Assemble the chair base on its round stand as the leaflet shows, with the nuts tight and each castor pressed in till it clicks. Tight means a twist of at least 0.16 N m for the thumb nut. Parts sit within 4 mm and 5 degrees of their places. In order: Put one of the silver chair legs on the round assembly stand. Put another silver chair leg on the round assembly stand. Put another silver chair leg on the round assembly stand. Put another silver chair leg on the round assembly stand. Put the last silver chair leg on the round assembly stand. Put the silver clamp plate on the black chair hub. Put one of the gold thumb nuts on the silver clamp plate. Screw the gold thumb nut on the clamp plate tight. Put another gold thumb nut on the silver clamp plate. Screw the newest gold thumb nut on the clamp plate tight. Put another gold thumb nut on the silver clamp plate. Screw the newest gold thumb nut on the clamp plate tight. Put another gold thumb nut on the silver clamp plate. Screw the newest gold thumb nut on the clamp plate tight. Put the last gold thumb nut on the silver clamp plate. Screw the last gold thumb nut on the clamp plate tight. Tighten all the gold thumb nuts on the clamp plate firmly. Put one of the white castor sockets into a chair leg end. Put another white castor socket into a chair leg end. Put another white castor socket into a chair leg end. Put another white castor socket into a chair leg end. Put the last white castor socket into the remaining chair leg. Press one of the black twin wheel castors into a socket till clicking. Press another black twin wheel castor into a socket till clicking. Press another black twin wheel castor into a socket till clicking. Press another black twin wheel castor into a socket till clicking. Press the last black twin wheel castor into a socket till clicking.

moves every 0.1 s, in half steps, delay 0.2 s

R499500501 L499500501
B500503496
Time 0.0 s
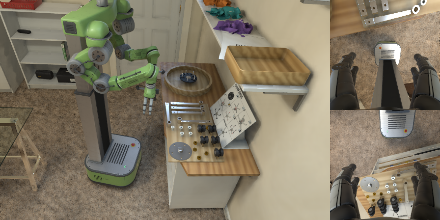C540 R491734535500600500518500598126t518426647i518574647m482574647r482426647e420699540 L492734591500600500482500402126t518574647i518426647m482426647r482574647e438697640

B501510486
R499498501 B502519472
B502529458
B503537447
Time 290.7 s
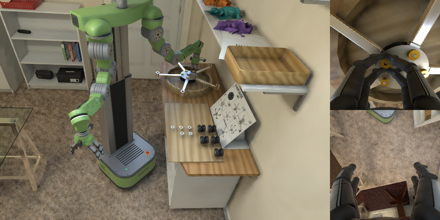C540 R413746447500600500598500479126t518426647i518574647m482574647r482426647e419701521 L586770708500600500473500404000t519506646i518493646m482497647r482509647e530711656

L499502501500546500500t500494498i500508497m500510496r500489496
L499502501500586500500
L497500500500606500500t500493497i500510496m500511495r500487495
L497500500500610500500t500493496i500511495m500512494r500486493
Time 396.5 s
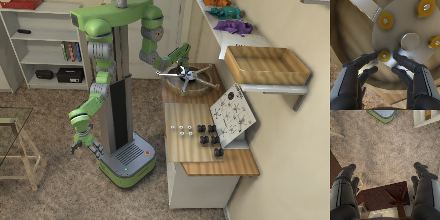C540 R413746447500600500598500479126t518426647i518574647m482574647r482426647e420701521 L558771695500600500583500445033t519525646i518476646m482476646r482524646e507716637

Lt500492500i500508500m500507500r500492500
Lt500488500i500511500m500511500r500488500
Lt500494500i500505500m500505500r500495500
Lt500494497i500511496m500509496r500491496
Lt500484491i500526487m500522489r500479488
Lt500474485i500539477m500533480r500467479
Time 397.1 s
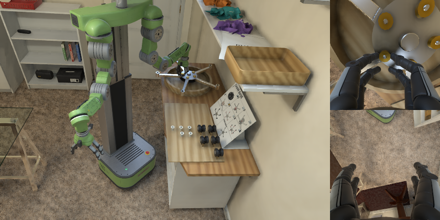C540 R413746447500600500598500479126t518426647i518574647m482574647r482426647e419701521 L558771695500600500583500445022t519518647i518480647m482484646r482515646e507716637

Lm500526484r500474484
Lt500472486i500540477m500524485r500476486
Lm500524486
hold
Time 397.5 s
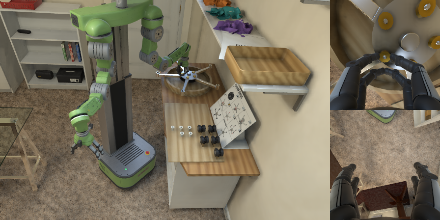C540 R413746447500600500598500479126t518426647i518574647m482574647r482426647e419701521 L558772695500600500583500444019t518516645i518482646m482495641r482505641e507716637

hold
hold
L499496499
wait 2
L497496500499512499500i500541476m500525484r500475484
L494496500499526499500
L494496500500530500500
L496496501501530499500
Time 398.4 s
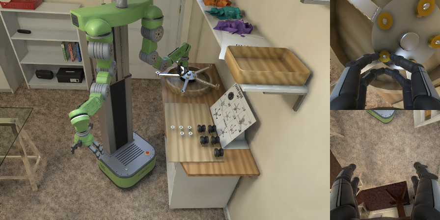C540 R413746447500600500598500479126t518426647i518574647m482574647r482426647e420701521 L558771695500600499580500439018t519516645i518482646m482495641r482504641e507716638

L497496503501530499500
L497496503500530500500
L499496501500518500500
hold
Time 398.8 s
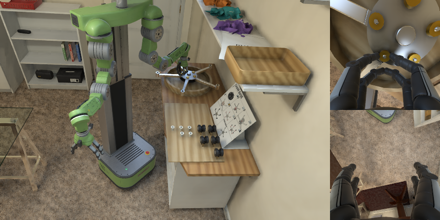C540 R413746447500600500598500479126t518426647i518574647m482574647r482426647e420701521 L557771695500600500564500423018t519516645i518482646m482495641r482504641e507715638

hold
L499498501501508499500
L499498501501512499500
L499496501500510500500
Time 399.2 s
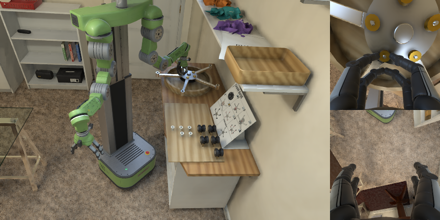C540 R413746447500600500598500479126t518426647i518574647m482574647r482426647e419701521 L557771695500600500560500420018t519516645i518482646m482495641r482504641e506715638

hold
L500498500
hold
Lt499479490i500533483m500520488r500480488
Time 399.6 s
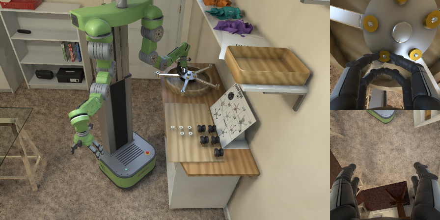C540 R413746447500600500598500479126t518426647i518574647m482574647r482426647e419701521 L556771696500600500555500417018t520516645i518482646m482495641r482504641e507715638

Lt500493497i500512496m500507497r500493497
Lt500501500i500500501m500499500r500501500
Lt500501500i500499500
L499498499t500502500i500499500m500499500r500501500
Lt500502500i500499499m500499500r500502500
Lt500505500i500496499m500493501r500508501
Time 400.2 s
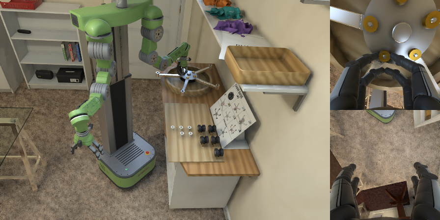C540 R413746447500600500598500479126t518426647i518574647m482574647r482426647e419701521 L556771695500600500555500417023t520518646i518479647m482492642r482507642e507715638

Lt499505500i500495499m500488503r500512503
Lt499504501i500496500m500487504r500513504
Li500499500m500490503r500510503
Li500501501m500494502r500507502
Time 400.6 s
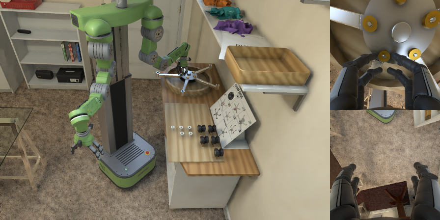C540 R413746447500600500598500479126t518426647i518574647m482574647r482426647e419701521 L556771695500600500555500416033t519523646i518474646m482483645r482517644e506715638

Lm500496501
hold
Li500501500
hold
hold
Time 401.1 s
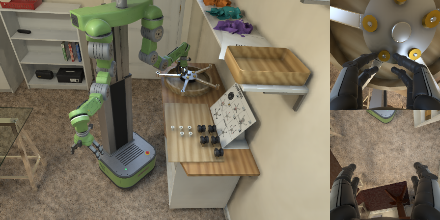C540 R413746447500600500598500479126t518426647i518574647m482574647r482426647e419701521 L556771695500600500555500416033t519524647i518475647m482476647r482524646e506715638

L500480500
L500462503500494500500
L501470507500466500500
L503488511500434500500
L506498514500412500500
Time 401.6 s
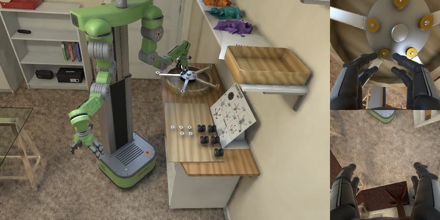C540 R413746447500600500598500479126t518426647i518574647m482574647r482426647e420701521 L557766696500600500564500423033t519524647i518475647m482476647r482524646e507713638

L509498517500402500500
L507500515500398500500
L506500517500398500500
L506498517500398500500
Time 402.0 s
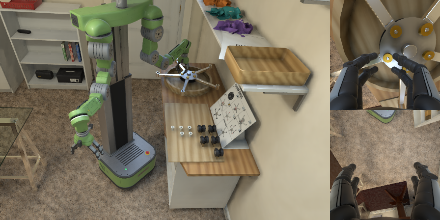C540 R413746447500600500598500479126t518426647i518574647m482574647r482426647e419701521 L559766700500600500600500493033t519524647i518475647m482476647r482524646e509715641

L507498515500398500500
L507498515500396500500
L507498515500396500500
L507500515500398500500
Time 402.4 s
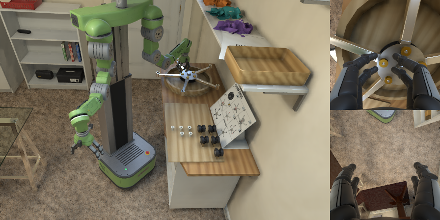C540 R413746447500600500598500479126t518426647i518574647m482574647r482426647e419701521 L560766703500600500582500558033t519524647i518475647m482476647r482524646e512716645

L507500515500398500500
L507498515500398500500
L506498517500398500500
L506500517500396500500
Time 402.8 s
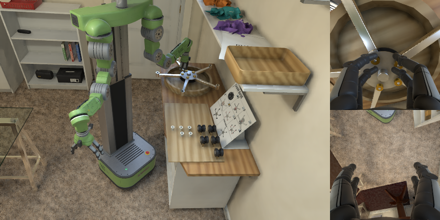C540 R413746447500600500598500479126t518426647i518574647m482574647r482426647e419701521 L562766706500600499518501598033t519524647i518475647m482476647r482524646e514716648

L507500515500398500500
L507498515501398501500
L506498517501398501500
L507498515500398500500
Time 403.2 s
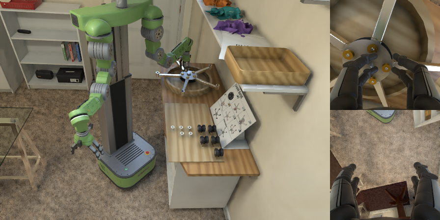C540 R413746447500600500598500479126t518426647i518574647m482574647r482426647e419701521 L564766710500600500443500582033t519524647i518475647m482476647r482524646e516716651

L506498514500396500500
L504498516500396500500
L506498517500398500500
L507498515501400499500
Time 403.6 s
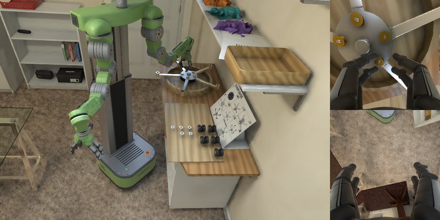C540 R413746447500600500598500479126t518426647i518574647m482574647r482426647e419701521 L565766713499600500402500519033t519524647i518475647m482476647r482524646e518715654

L506498514501404499500
L503498511500424500500
L500498506500448500500
L500500503500472500500
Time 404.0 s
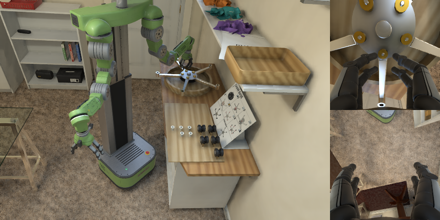C540 R413746447500600500598500479126t518426647i518574647m482574647r482426647e419701521 L567766716500600500412500452033t519524647i518475647m482476647r482524646e520714657

hold
hold
hold
hold
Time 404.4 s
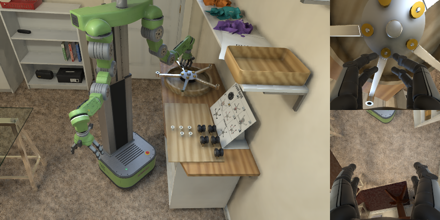C540 R413746447500600500598500479126t518426647i518574647m482574647r482426647e419701521 L567766717500600499419499442033t519524647i518475647m482476647r482524646e520714657

L500500500501512499500
L501504501501524499500
L503508500501530499500
L501512499501528499500
L500520500500516500500
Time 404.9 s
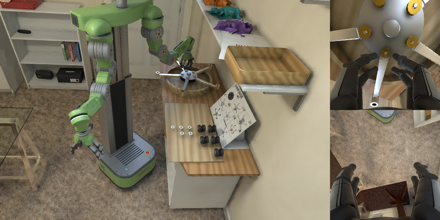C540 R413746447500600500598500479126t518426647i518574647m482574647r482426647e419701521 L568767717500600500411500455033t519524647i518475647m482476647r482524646e520714657

L499524501500506500500
L499514501
L497504500
L499500499
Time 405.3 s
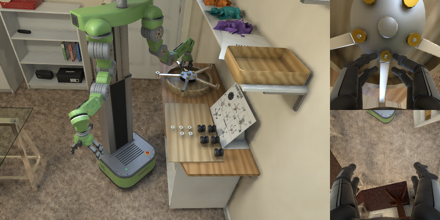C540 R413746447500600500598500479126t518426647i518574647m482574647r482426647e419701521 L568771717500600500408500462033t519524647i518475647m482476647r482524646e520714657

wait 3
Lt500494500i500506500m500506500r500495500
Lt500489500i500512500m500511500r500490500
Lt500489500m500511500r500489500
Lt500490496i500514495m500513495r500487496
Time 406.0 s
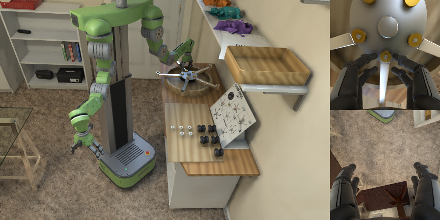C540 R413746447500600500598500479126t518426647i518574647m482574647r482426647e419701521 L568771717501600500408501462027t519521647i518478647m482478647r482522646e520714656

Lt500481489i500527485m500524486r500476487
Lt500473484i500538475m500531479r500469479
Li500537477m500523484r500477484
L497496500t499470485i500538477m500525485r500475485
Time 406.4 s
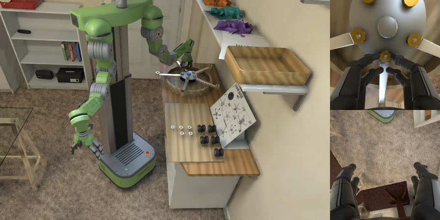C540 R413746447500600500598500479126t518426647i518574647m482574647r482426647e419701521 L568771717500600500408501461019t519518646i518483646m482495641r482506641e520715656

Lm500524486r500476486
hold
hold
hold
hold
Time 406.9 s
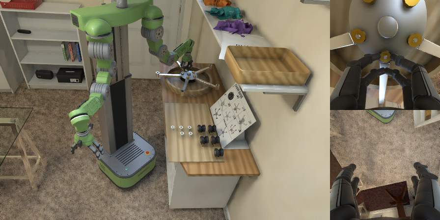C540 R413746447500600500598500479126t518426647i518574647m482574647r482426647e419701521 L568771717500600501408500461018t518517646i518483646m482495641r482505641e520715656

L497494500
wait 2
L499494501500514500500t500471485i500540476m500525484r500475484
L501494501500528500500
L503494503500532500500
L503494503499532499500
